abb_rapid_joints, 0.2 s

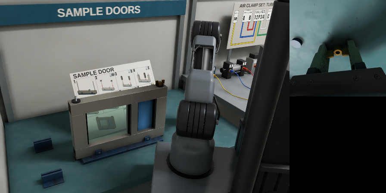R joints 96 42 110 -1 28 -156, 18 -423 776, 0 0 -100, 87 -49 0, 41. Torso joints 473. Base. Camera 151 709 1453, 9 -89 -44, -99 -11 3
MoveAbsJ [95.6,42.2,110.1,-0.5,27.7,-156.1], vmax, fine, tool0;
g_MoveTo 41.3;
Set_torso [473.2];
Set_base [0.0,0.0,0.0];

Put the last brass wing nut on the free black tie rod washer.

MoveAbsJ [95.5,40.6,110.6,-0.5,28.8,-156.0], vmax, fine, tool0;
g_MoveTo 25.7;
Set_base [0.1,0.0,0.0];
